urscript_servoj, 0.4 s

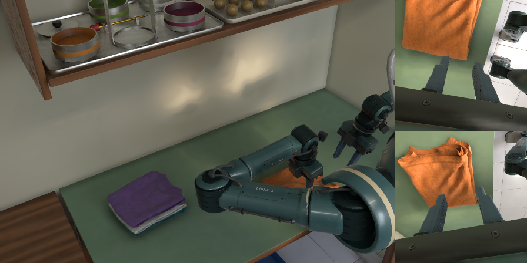R joints 97 48 -105 131 -100 64 -7, 360 -102 157, 16 26 -95, -99 -2 -17, 45. L joints 80 41 -87 129 -106 77 -2, 356 62 157, 16 -26 -95, -99 -1 -16, 37. Torso joints 411. Base. Camera -351 802 1075, 71 -38 -59, -50 -86 -4
servoj([1.6965, 0.8391, -1.8260, 2.2925, -1.7533, 1.1148, -0.1189]) # right
rq_move(150) # right
servoj([1.4015, 0.7094, -1.5106, 2.2567, -1.8535, 1.3399, -0.0293]) # left
rq_move(170) # left
set_torso([0.411])
set_base([0.000, 0.000, 0.0000])

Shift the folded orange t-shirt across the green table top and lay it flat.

servoj([1.7179, 0.8378, -1.8364, 2.2943, -1.7390, 1.1096, -0.1198]) # right
servoj([1.4232, 0.7086, -1.5197, 2.2542, -1.8377, 1.3337, -0.0275]) # left
rq_move(168) # left
set_torso([0.379])
set_base([0.000, 0.000, 0.0001])
